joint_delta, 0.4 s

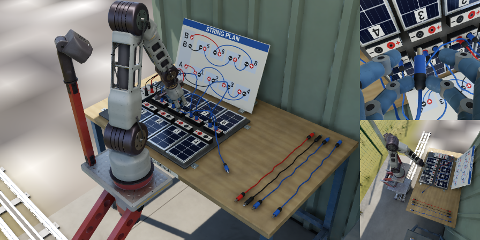R joints -19 11 140 33 6 -88, 636 160 244, 37 19 -91, 20 94 28, 43, tips 18 -29 147, 18 30 147, -18 14 145, -18 -14 145. Torso joints 513. Camera -415 -1007 1267, 55 60 -58, 71 -70 -6

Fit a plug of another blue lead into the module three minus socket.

R403671463633264361499t500500500i500500500m500481491r500519491
